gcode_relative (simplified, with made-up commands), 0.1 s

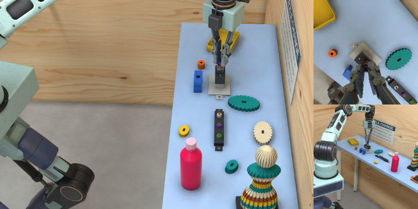R 572 392 823, 1 -1 -100, 95 -30 1, 11. Base. Camera 797 -709 1723, -26 67 -69, 95 32 -5

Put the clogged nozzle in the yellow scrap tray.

G91 G1 X0.0 Y0.0 Z0.0 A-0.2 B0.4 C12.4 S0.0
